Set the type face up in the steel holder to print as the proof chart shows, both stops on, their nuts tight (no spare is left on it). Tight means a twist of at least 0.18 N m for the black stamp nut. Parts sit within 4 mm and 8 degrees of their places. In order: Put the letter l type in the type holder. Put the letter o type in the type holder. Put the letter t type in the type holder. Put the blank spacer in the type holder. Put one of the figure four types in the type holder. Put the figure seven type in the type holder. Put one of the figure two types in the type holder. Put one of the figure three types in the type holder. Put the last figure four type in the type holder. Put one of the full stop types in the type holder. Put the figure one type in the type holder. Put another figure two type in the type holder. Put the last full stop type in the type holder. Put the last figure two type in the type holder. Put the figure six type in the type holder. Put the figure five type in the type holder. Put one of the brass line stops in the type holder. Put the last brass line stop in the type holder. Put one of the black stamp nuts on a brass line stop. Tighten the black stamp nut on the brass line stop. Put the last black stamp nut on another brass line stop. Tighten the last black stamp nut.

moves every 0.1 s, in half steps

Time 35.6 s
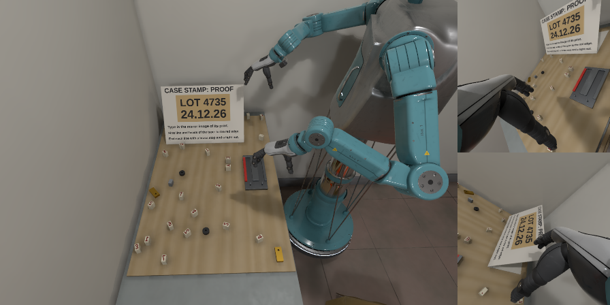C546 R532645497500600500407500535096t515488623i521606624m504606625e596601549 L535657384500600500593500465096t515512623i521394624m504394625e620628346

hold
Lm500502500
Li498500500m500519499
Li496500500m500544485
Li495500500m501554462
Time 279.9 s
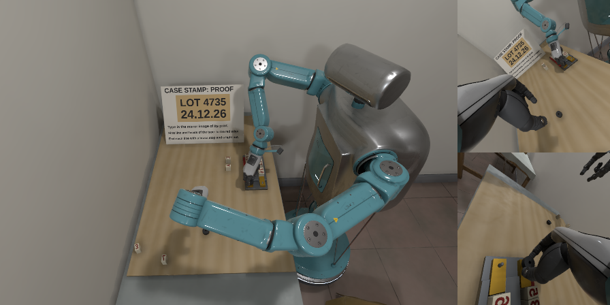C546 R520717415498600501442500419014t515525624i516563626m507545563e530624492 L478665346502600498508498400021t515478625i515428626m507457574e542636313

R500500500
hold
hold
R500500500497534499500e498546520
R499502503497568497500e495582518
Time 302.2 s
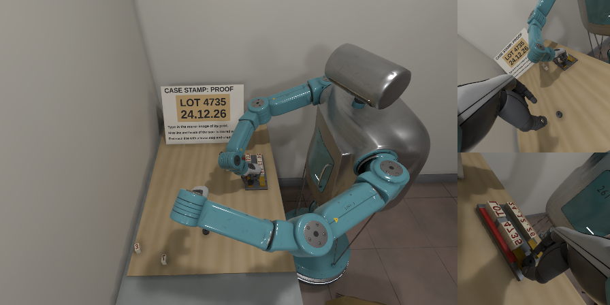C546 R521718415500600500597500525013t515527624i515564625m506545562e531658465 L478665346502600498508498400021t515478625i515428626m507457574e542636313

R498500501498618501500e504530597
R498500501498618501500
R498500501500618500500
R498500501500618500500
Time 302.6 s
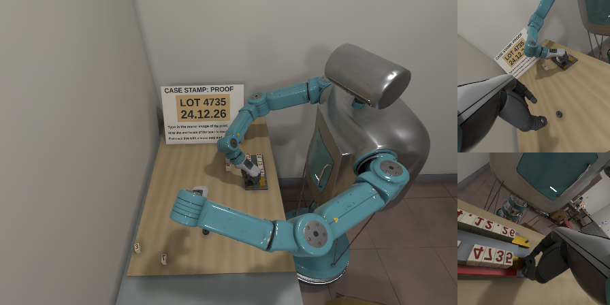C546 R521718415500600501582500443013t515527624i515564625m506545562e533664486 L478665346502600498508498400021t515478625i515428626m507457574e542636313

R498502501499618503500
R498500501499612503500
R500500500498598501500
R500500500496566501500t500505499i501494499
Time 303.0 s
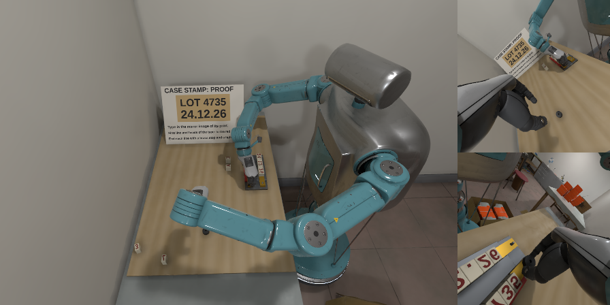C546 R521718415501600501516501401013t516527624i515564625m506545562e539664504 L478665346502600498508498400021t515478625i515428626m507457574e542636313

R500500500497528503500t499500500i500501500
R500500500499490503500t500499500
R500500500500456500500t501499500i500502500
R500500500500426500500t500498500i500502500
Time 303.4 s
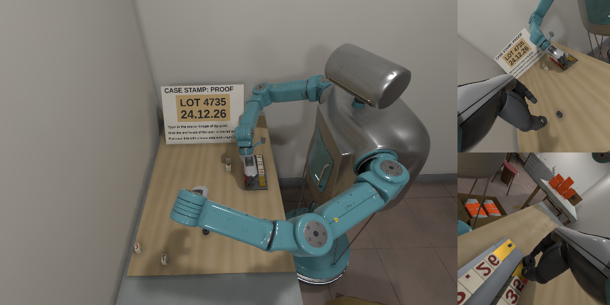C546 R520718415500600500517500402016t516525624i515567626m506545562e539664505 L478665346502600498508498400021t515478625i515428626m507457574e542636313

R502500499500404500500t500497500i500502500
R502500499500392500500t500495500i500506499m500499504
R502500499500388500500t500497500m500499506
R500500500501386502500i500503500m500500507
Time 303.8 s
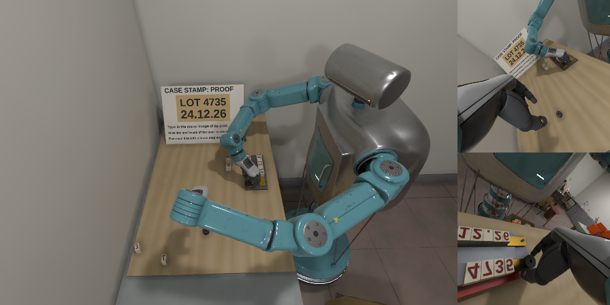C546 R521718415500600499579499439022t516521624i515572625m506544566e533663488 L478665346502600498508498400021t515478625i515428626m507457574e542636313

R500500500501386502500m500500506
R500500500503388501500m500500505
R501500502503388501500m500500502e494468403
R501500502503388501500m500500502
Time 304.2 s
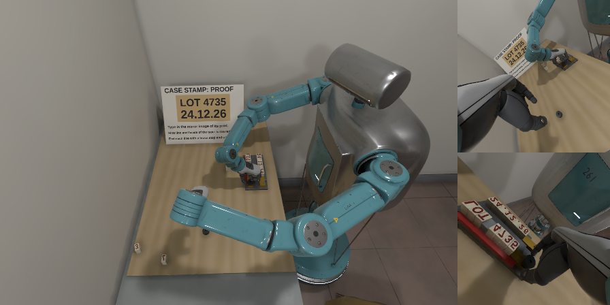C546 R521718415501600499599499516022t515521624i515573625m506544572e530658468 L478665346502600498508498400021t515478625i515428626m507457574e542636313

R499500503501388504500m500500502
R498500501501388502500
R498500501501388502500
R498500501501388502500
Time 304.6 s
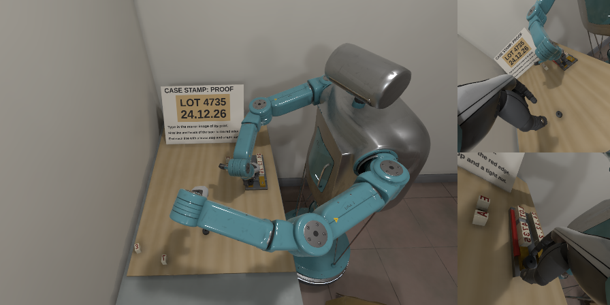C546 R521718416500600499556501583022t515521624i515573625m506543574e531653457 L478665346502600498508498400021t515478625i515428626m507457574e542636313

R500500500501388502500e497488499
R500500500501388502500e497504516
R500500500502390499500e497514528
R498500501502390499500e494508540
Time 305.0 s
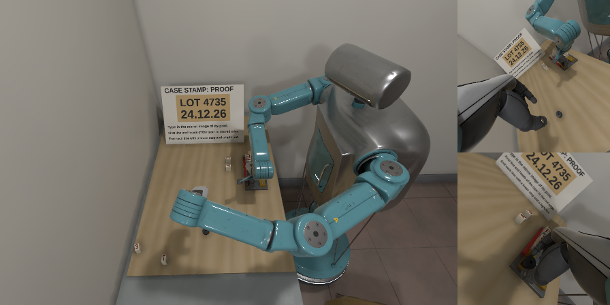C546 R520718416500600500478500598022t515521624i515573625m506544574e530653459 L478665346502600498508498400021t515478625i515428626m507457574e542636313

R499500498500390500500e486462536
R499500498500414500500
R500500500500458500500e494462513
hold
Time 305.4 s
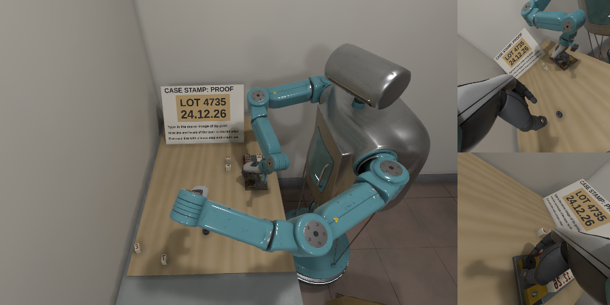C546 R520718416500600500427500569022t515521624i515573625m506544574e528646465 L478665346502600498508498400021t515478625i515428626m507457574e542636313

R500500500500500500500
hold
R500500500500494500500
R500500500500456500500
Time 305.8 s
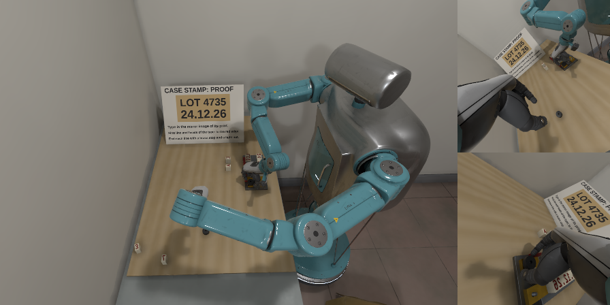C546 R520718415500600500426500567022t515521624i515573625m506544574e528645465 L478665346502600498508498400021t515478625i515428626m507457574e542636313

R498500501500414500500
R498498501500394500500
R500500500499390498500e499458580
R502500499499388498500e505478595
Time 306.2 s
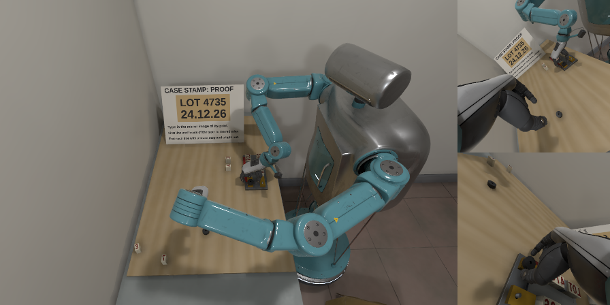C546 R520718415500600501400500504022t515521624i515573625m506544574e527637477 L478665346502600498508498400021t515478625i515428626m507457574e542636313

R502500499498390501500t500502500i500497500
R500498500498402501500t500504500i500495500
R500498500499420498500i500495500e515486565
R499500498499452498500t499503501i500494500
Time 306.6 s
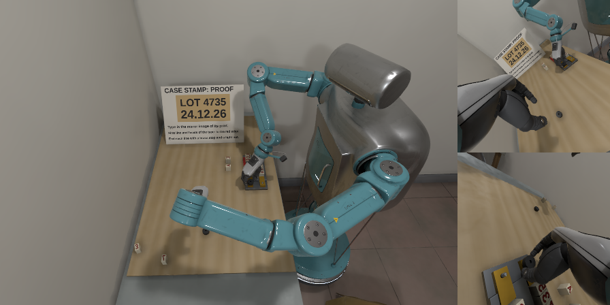C546 R521718415500600501421500438017t516524624i515569626m506544574e530632493 L478665346502600498508498400021t515478625i515428626m507457574e542636313

R498500501t499503501i500494500
Rt500504500i500494500
Rt500502499i500498499
Rt501506498i501494498m500500499
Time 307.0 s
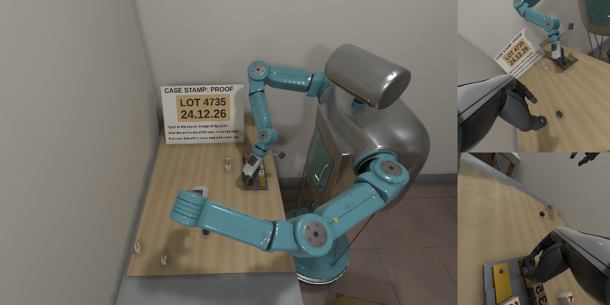C546 R520718415500600500426500432014t515525625i515565626m506544574e530632495 L478665346502600498508498400021t515478625i515428626m507457574e542636313

R500500500500518500500t501511497i502489496m500500497
R500500500500548500500t502517495i503483494
R499500498500576500500t502518495i503482494m500500497
R500500500500596500500m500500497
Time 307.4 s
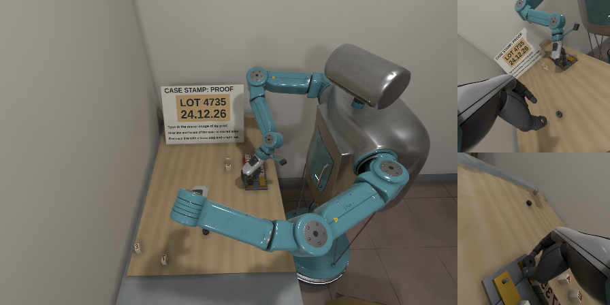C546 R520718415501600500406501466012t514527624i516564625m507544571e529637491 L478665346502600498508498400021t515478625i515428626m507457574e542636313

R500500500500608500500t503518495m500500497
R500500500501612502500m500500497
R500500500501612502500m500500497
R500500500503612501500e505530417
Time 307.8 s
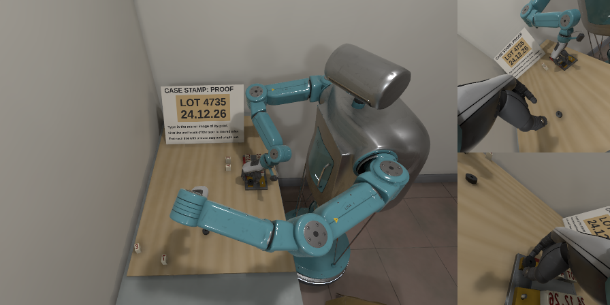C546 R520718416500600499410501543012t513527624i516563625m507544567e528648475 L478665346502600498508498400021t515478625i515428626m507457574e542636313

R500500500502612499500t505519495i501484495m500500497e507506416
R499498498501614502500e513528435
R500498500501614502500e516538451
R500500500500612500500t506518495m500501498e512520458
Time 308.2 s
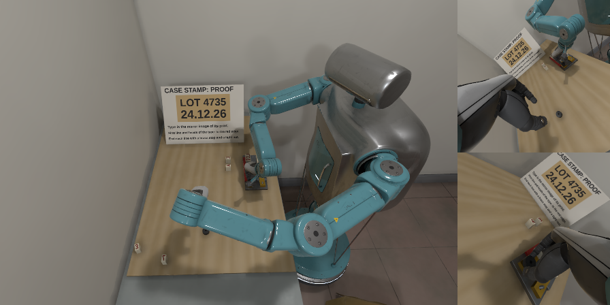C546 R520718416500600499470500595012t514527624i515564625m507544564e530654462 L478665346502600498508498400021t515478625i515428626m507457574e542636313

R500500500500612500500e507502464
R500500500500612500500
R499500498500612500500e505514490
R499500498500612500500
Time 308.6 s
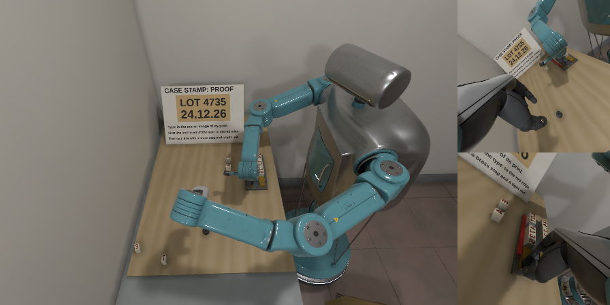C546 R521718416500600500548500588012t515527624i515564625m507545563e531656457 L478665346502600498508498400021t515478625i515428626m507457574e542636313

R499500498500612500500e497506518
R500500500499612498500
R497500499500612500500
R498500501500614500500
